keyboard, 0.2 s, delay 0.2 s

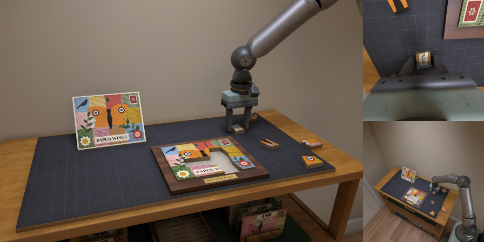R 191 416 926, 0 100 0, -94 0 -35, 53. Base. Camera 449, 1 40 92, 100 -1 0

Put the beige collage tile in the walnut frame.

> x17
